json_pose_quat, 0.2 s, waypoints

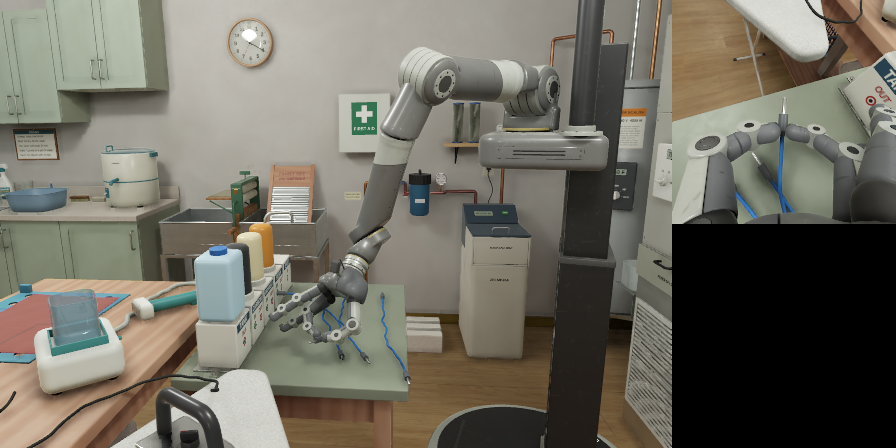R 439 503 794, 17 70 -69, 99 -14 11, 6, tips 0 -17 158, 30 113 166, 0 12 161, -30 114 166. Camera -16 1428 1276, 40 -89 -21, -92 -40 -2
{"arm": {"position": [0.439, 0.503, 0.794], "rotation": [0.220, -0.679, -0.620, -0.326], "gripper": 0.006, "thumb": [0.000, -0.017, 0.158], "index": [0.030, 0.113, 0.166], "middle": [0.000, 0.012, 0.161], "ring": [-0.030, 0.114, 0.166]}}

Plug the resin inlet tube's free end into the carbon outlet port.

{"arm": {"position": [0.440, 0.481, 0.801], "rotation": [0.213, -0.710, -0.561, -0.367], "gripper": 0.000, "thumb": [0.000, -0.010, 0.155], "index": [0.030, 0.111, 0.168], "middle": [0.000, 0.002, 0.155], "ring": [-0.030, 0.117, 0.164]}}
